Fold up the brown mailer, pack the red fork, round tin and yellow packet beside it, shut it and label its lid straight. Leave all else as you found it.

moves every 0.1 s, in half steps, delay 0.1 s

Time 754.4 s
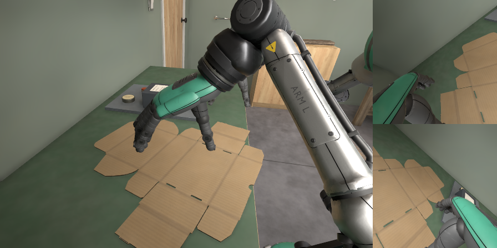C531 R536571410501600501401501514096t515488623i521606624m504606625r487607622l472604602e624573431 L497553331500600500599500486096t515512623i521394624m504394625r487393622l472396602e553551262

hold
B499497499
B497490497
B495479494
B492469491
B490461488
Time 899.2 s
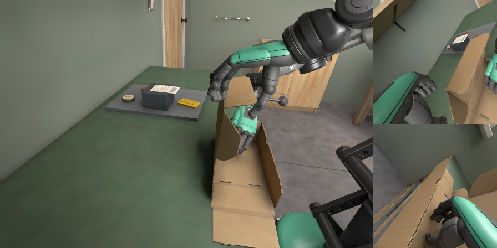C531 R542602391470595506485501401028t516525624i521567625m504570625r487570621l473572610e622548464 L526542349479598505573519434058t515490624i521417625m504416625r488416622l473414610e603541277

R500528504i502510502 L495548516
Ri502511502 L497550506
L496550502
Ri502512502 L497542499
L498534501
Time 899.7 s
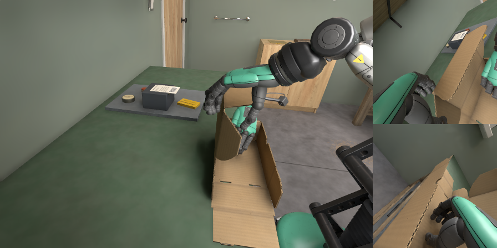C531 R542602391470595506485501401029t515525624i521567625m504570625r487570621l473572610e622548464 L525554355478597505575520437058t515490624i521417625m504416625r488416622l473414610e605546279

L496520500500506500500
Ri502512502 L493510499500514500500
Ri502513501 L491504496498522501500
L489502497497530499500
Ri502513502 L485502497497536499500
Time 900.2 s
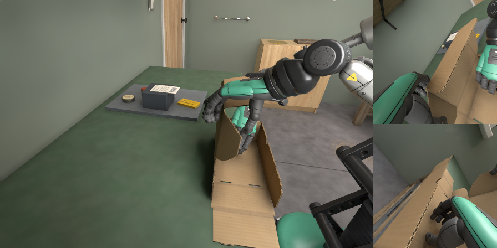C531 R542602391470595506485501401029t515525624i521568625m504570625r487570621l473572610e622548464 L525558355478597506569520431058t515490624i521417625m504416625r488416622l473414610e606546278

L482502496498538501500
L478504496496538502500
L470504495495538503500
L467504497495538503500
Ri501513502 L466504500495538503500
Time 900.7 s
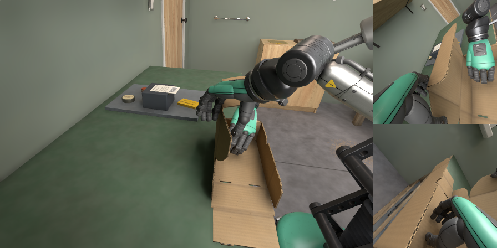C531 R542602391470595506485501401029t515525624i521569625m504570625r487570621l473572610e622548464 L520558354479597510541518411058t516490624i521417625m504416625r488416622l473414610e602543280

L466506504495540503500
L467506506495540503500
L466506509496538505500t498501500
L465506511497536506500
Ri502514502 L471504513497530506500
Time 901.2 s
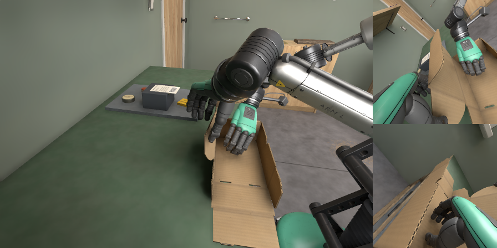C531 R542602391470595506485501401029t515525624i521569625m504570625r487570621l473572610e622548464 L513559356480597513507515401058t516490624i521417625m504416625r488416622l473414610e593537290

Ri502514503 L479504511496524505500t497500500
L486504507497514504500
hold
L496502500
Lt497498500
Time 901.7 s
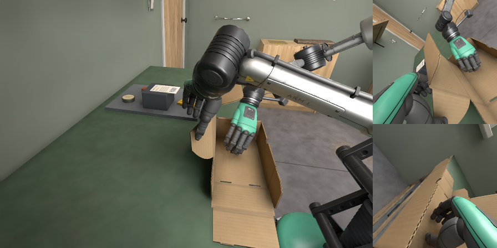C531 R542602391470595506485501401029t515525624i521568626m504570625r487570621l473572610e622548464 L509559358479597515489512401060t516491624i521417625m504416625r488416622l473414610e588532298

Lt497498500
Ri502516501 Lt497498500
hold
Lt497498500
hold
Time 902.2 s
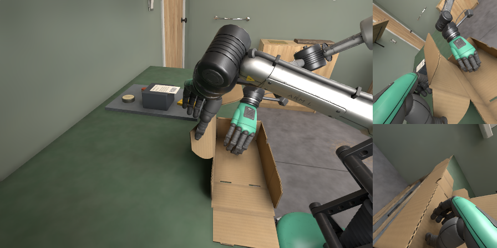C531 R542602391470595506485501401030t515525624i521569625m504570625r487570621l473572610e622548464 L509559358479597515489512401059t515490625i521417625m504416625r488416622l473414610e588532298

L496502497501496497500
L500502496501490497500
L504502491503480496500
L510502488504472495500
L514502488506468495500t499498499
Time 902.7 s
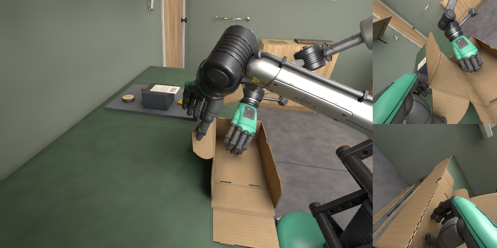C531 R542602391470595506485501401030t515525624i521569625m504570625r487570621l473572610e622548464 L510559358479597514494513401058t514490625i521417625m504416625r488416622l473414610e590534295

L517500489506466495500
L518500491503466494500t501498499
Ri502516502 L519502492503466494500t501499500
L518502495504466495500t502501500
L517502498504466498500
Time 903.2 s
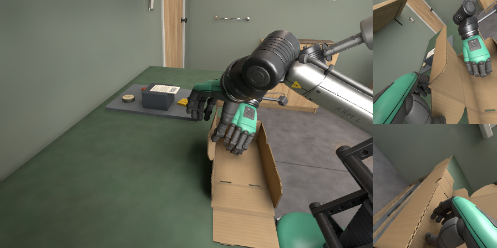C531 R542602391470595506485501401030t515525624i521569625m504570625r487570621l473572610e622548464 L515558354480597511528517406057t513488624i521417625m504416625r488416622l473414610e597540285

L511502499504472498500
L507502501504478498500
L503502501502486499500
hold
hold
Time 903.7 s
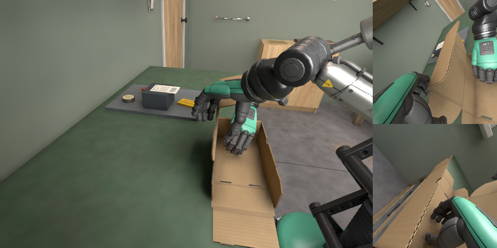C531 R542602391470595506485501401030t515525624i521569625m504570625r487570621l473572610e622548464 L519558354478597510549519415058t515489624i521417625m504416625r488416622l473414610e602543280

hold
hold
L495504498
L492504497
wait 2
L496504500
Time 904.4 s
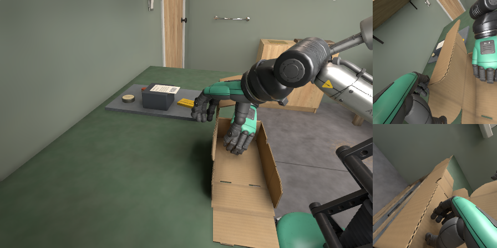C531 R542602391470595506485501401030t515525624i521569625m504570625r487570621l473572610e622548464 L518558354478597509550519415058t515489624i521417625m504416625r488416622l473414610e602543280

hold
L495500498t500497500i500503500m500502500r500503500l500502500
L494486497t500491500i500509500m500508500r500508500l500507500
L491470491t500488500i500512500m500512500r500512500l500510500
L489452479501498497500t500489500i500512500m500512500r500512500l500510499
L486442464502496495500t500491500i500511500m500512500r500511500l500510500
L487450448504486491500t500493500i500504500m500505500r500505500l500506500e496470479
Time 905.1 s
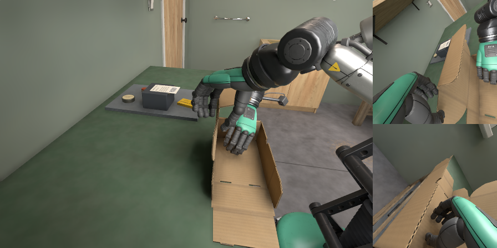C531 R542602391470595506485501401030t515525624i521569625m504570625r487570621l473572610e622548464 L518552352479597509550519415035t515478624i521429625m504428625r488428622l473424609e601541280

L488466438506476486500t500499500i500503500m500504500r500504500l500505500
L491486430509466477500t500498500l500503500
L492504432512460471500t500501500i500501500m500501500r500501500
L492520437516458469500t501490498i500505499m500502499
L487530441516458471500t500498500i500501500m500501500
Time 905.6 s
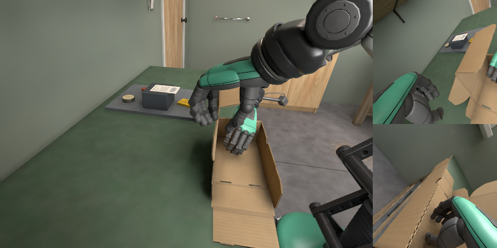C531 R542602391470595506485501401030t515525624i521569625m504570625r487570621l473572610e622548464 L517545336492599513571515431023t515473624i521435625m504435625r488435622l473432609e602536274

L484548452522458473500t501493499i500504499m500502500
L481562465526460473500t499503502i500498501m500500501
L480576474532462474500t499503501
Ri502515502 L481584481534466478500m500499500
L485594485535472481500t500501500i500499500
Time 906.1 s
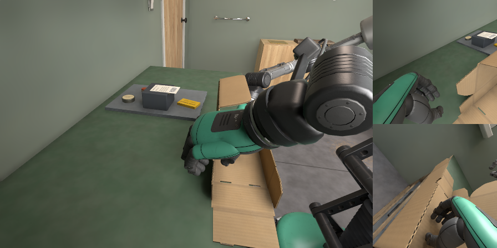C531 R542602391470595506485501401030t515525624i521569625m504570625r487570621l473572610e622548464 L513559325509592538594504467019t515470624i521436626m504436625r488435622l473433609e607540271

L490598494536476483500
L497598506535482489500
L500590518529488494500
L504574534521492496500
L507558548514496497500
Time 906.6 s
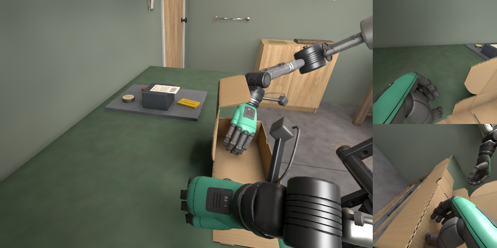C531 R542602391470595506485501401030t515525624i521569625m504570625r487570621l473572610e622548464 L513582328511575565599500484020t515471624i521436626m504436625r488435622l473433609e614552275

L510548553508500498500
L512542553506500499500
L517536545e514516509
L525530534504500500500
Ri502514502 L541522517503500501500
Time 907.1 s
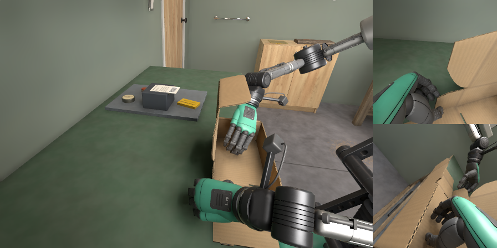C531 R542602391470595506485501401030t515525624i521569625m504570625r487570621l473572610e622548464 L516592340511570570599500485020t515471624i521436626m504436625r488435622l473433609e617558281

L553512506501500506500
L560506507496500513500
L562506519491500518500
L556504538481498524500i500503499
Ri502514502 L547502555472494528500i500504499
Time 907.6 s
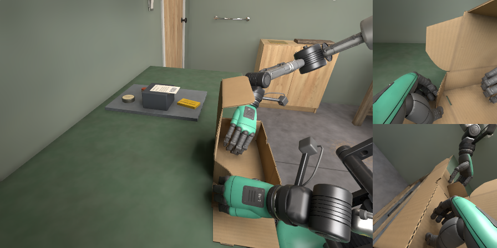C531 R542602391470595506485501401030t515525624i521569625m504570625r487570621l473572610e622548464 L532595344502574567598510486021t515471624i521433626m504436625r488435622l473433609e630561274

Ri502514503 L530500566468486530500
L513502572472480528500i500503499
L495502568480476526500
L483504563488476524500
R501528502 L479504550494480519500i501499501
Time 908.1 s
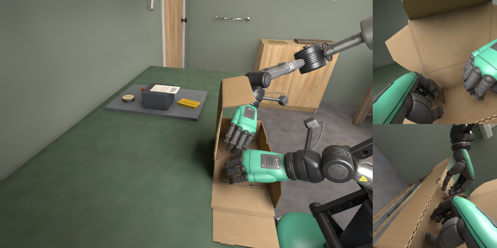C531 R542601391470595506485501401029t515525624i521568626m504570625r487570621l473572610e622548464 L536596360472584546594533496019t515471624i521438624m504436625r488435622l473433609e643572288

Ri502515501 L478506536498484513500e512518566
Ri502515501 L483506520499492507500i501498501
hold
Ri502515501 Li499499500
hold
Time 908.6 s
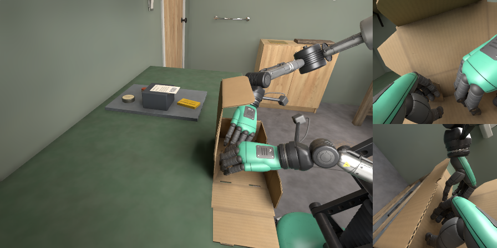C531 R542602391470595506485501401029t515525624i521569626m504570625r487570621l473572610e622548464 L533596367461582542591541504020t515471624i522436625m504436625r488435622l473433609e646577302

L496502497
L500500487503506494500
L505498470508516485500m500499501
L507496453510524477500
L510494436513528473500
L504492421510524477500
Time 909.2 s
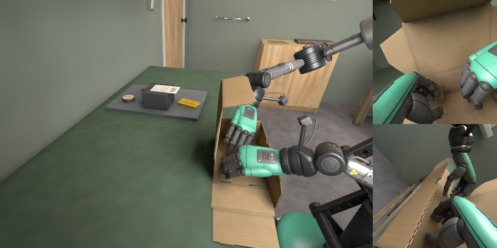C531 R542602391470595506485501401030t515525624i521570625m504570625r487570621l473572610e622548464 L535596362473583549594533497020t515471624i521436625m504435626r488435622l473433609e641573290

R501526502 L499494412506518481500m500500499
L497496413500510482500
L500496419493504479500
L509494432486500469500
L520492447481500463500
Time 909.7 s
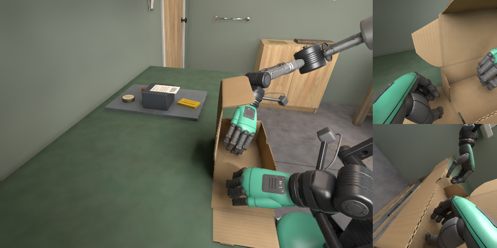C531 R542602391470595506485501401030t515525624i521569625m504570625r487570621l473572610e623548464 L537594341495584553598515485020t515471624i521436625m504435625r488435622l473433609e635556265

L536496461481500463500
L552502470483500468500
L563508483489500479500
L563512496494500489500
L543514518
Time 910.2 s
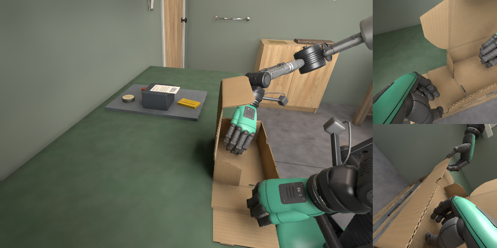C531 R542602391470595506485501401030t515525624i521570625m504570625r487570621l473572610e622548464 L549593330519589541598486485020t515471624i521436625m504435625r488435622l473433609e634547258

L519514535
L489514540500500500500
L465510536499500503500
L449506527501500506500
L441502522501500511500
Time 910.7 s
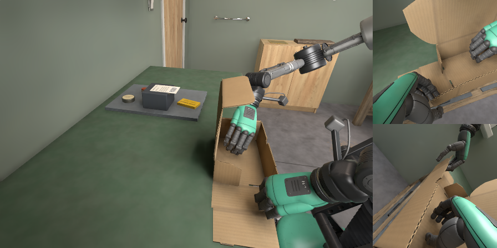C531 R542602391470595506485501401030t515525624i521570625m504570625r487570621l473572610e622548464 L554596337520590540598485486020t515471624i521436625m504435625r488435622l473433609e634551261

L442500528503500514500
L449500540502502517500
L462500552503502514500
L475500560502504512500t501497499
Ri501513502 L493502565501510506500
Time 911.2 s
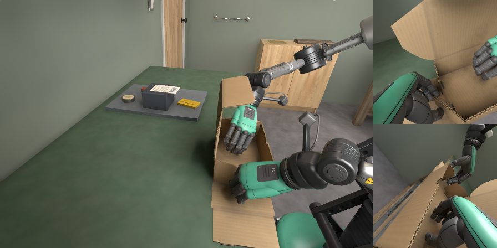C531 R542602391470595506485501401030t515525624i521570625m504570625r487570621l473572610e623548464 L540596347510591541599497484022t514473625i521436625m504435625r488435622l473433609e627557271

L509502565499516498500t501497499
L522502559499520494500t501498500
L530504550500520491500i501500500
L531504538500518491500
Ri502514502 L526504525498514492500t502500500
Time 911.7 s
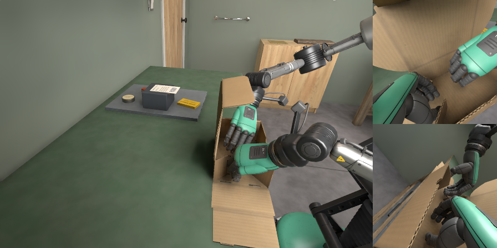C531 R542602391470595506485501401030t515525624i521569625m504570625r487570621l473572610e622548464 L543596362516591539595496470018t514469624i521436625m504435625r488435622l473433609e622560278

L514502513t502501500
hold
Lt501502501m500500501
Lt500502501
L497500499t500505501i499497500m500497501r500497500l500497500
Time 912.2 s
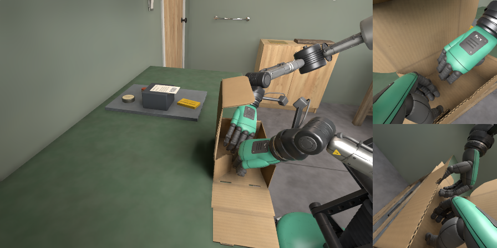C531 R542602391470595506485501401030t515525624i521569625m504570625r487570621l473572610e622548464 L548596366521590537593493464019t516469624i522436625m504435625r488435622l473433609e621560280

L495488498t500511500i499491500m501491500r500491500l500492500
L490472498t500519499i500486500m501488499r500487500l500487500
L486450494t500526499i500483500m501482499r500485500l500484500
L484434486t501530497i500483500m500477498r500484500l500487500
Ri502513502 L480432470500498504500t501526497i500489500m500477498
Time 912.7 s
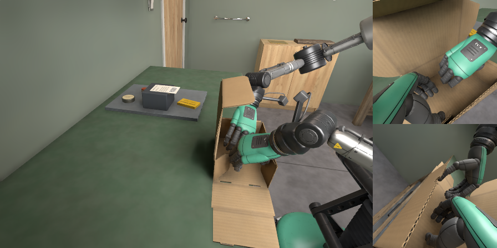C531 R542602391470595506485501401030t515525624i521569625m504570625r487570621l473572610e623548464 L546590365521590537593493464047t515484624i521422626m505422625r488422622l473419610e619559279

L476442454499496507500t502521497l500497499
L470464430499490512500t501506500m499500501l500497499
L468484413499488516500t499491502m499508502
L472504404499488521500t499487503m500509502
L479514403499490523500
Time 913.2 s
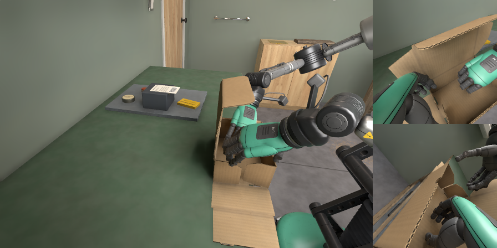C531 R542602391470595506485501401030t515525624i521569625m504570625r487570621l473572610e623548464 L540577351511592538595501470083t516506623i521411626m504405625r488411622l473410609e621553271

L499528408496492527500t499495501m500502500
L518540414494496532500
Ri502513502 L533552422489498535500t500499500
L540556429487498536500
L539560446484494538500
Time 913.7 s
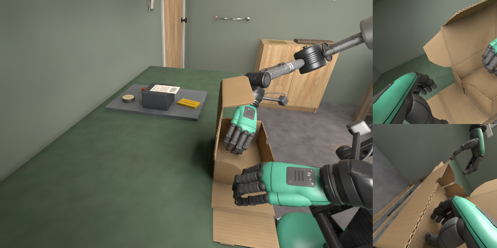C531 R542602391470595506485501401030t515525624i521569625m504570625r487570621l473572610e622548464 L541585327483593534593526475071t515496625i521411626m504410625r488411622l473409608e641546255

L531562459482488539500
L516560474483480536500
L499556485485474532500
L478542496489476522500
L462526502493482513500
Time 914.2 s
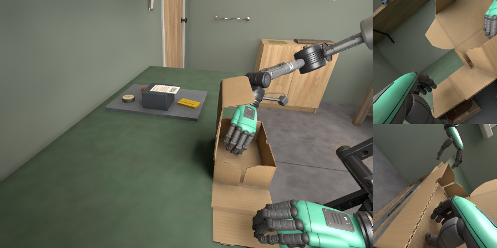C531 R542602391470595506485501401030t515525624i521569625m504570625r487570621l473572610e622548464 L546598316452586518584551480071t515496625i521411626m504410625r488411622l473409608e667561269

L457510504498488505500
Ri502512502 L464502505
L477488503
L489474501
L492458502504506498500t500498500
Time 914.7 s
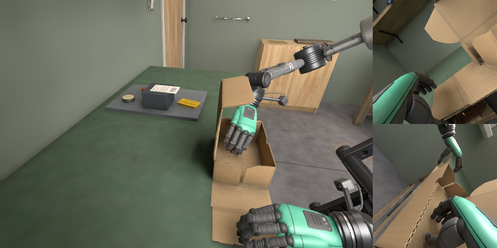C531 R542602391470595506485501401030t515525624i521569626m504570625r487570621l473572610e622548464 L538602317444582509581557487072t515497625i521411626m504410625r488411622l473409608e665570282

L489446506510512497500t500497500
Ri502512502 L486436512513518495500t500496500
L485434519514520493500
R503528501 L488434529515522490500t499495500
L493436535516520487500
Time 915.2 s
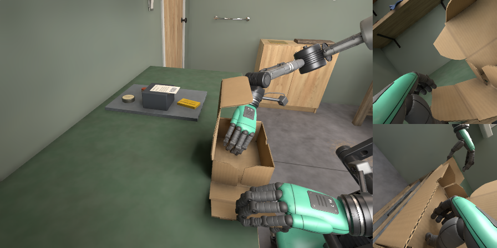C531 R542602391469595506485501401030t515525624i521570626m504570625r487570621l473572610e622548464 L536587319448583521581556483072t516498624i521411626m504410625r488411622l473409608e657561267

L497440542513516486500
Ri503510501 L501444549510510488500t499496500
L503452557506502490500t500496500
Ri503509501 L506456563501492493500
L507464566493480495500e474562570
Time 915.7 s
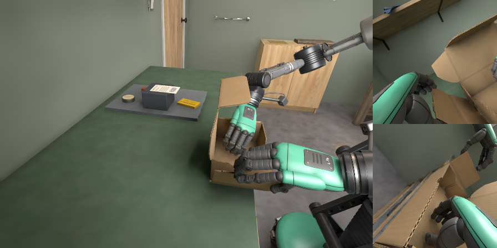C531 R542602391469595506485501401030t515525624i520571626m504570625r487570621l473572610e622548464 L537572331459584535584550479069t514495624i521411626m504410625r488411622l473409608e646553260

L507472564487470498500e471568587
Ri504509501 L505480554488468499500t501499501
L504486543491474500500
L501494524494486501500t501500501
Ri504507502 Lt502500500
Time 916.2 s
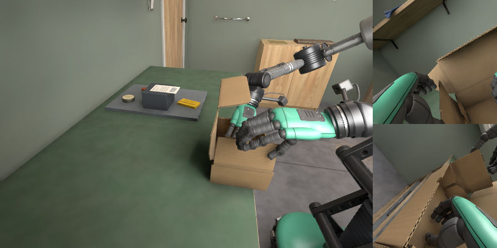C531 R542602391469595506485501401031t515525624i521571625m504570625r487570621l473572610e622548464 L539565346455587518588547495068t514494625i521411626m504410625r488411622l473409608e639568280

Lt502501500
Ri503507502
Ri503507502 L498502501
Lt501502500
L499500503
Ri503507501 L501500502
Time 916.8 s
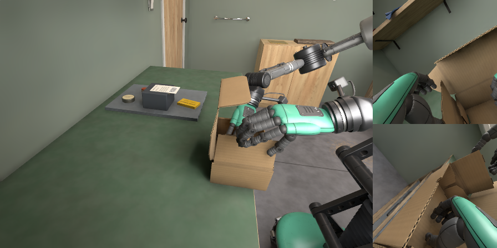C531 R542601391469595506485501401030t515525624i521570626m504570625r487570621l473572610e622548464 L540565347454587516588547496069t515494625i521411626m504410625r488411622l473409608e639569282

hold
Lt501502499
Ri503506501
hold
Ri502506501 L500512500498498501500
L502528499494496505500
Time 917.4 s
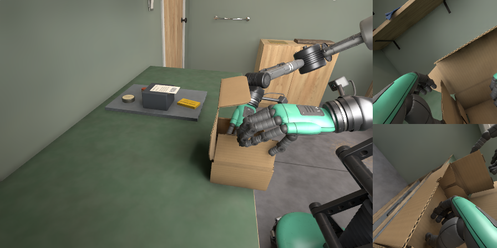C531 R542602391469595506485501401030t515525624i521570625m504570625r487570621l473572610e622548464 L540565347454587516588547496070t515496624i521411626m504410625r488411622l473409608e639569282

L511546499488494511500
L522562500482494516500
Ri503505502 L535562507480494517500t501501501
L544552515480496517500e557510511
L541538526481500512500
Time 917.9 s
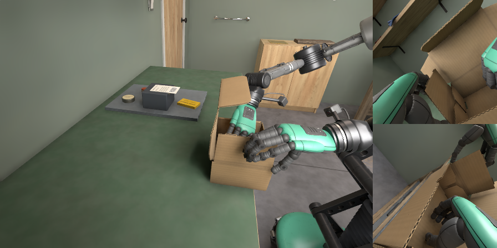C531 R542602391469595506485501401030t515525624i521570625m504570625r487570621l473572610e622548464 L544576346444583503583556494071t515496624i521411626m504410625r488411622l473409608e650571283

L527524538486506507500t500499500
L511510542488514502500
L502504538490522498500t499499500
L497504529492530493500i502501500
L497506520490534489500
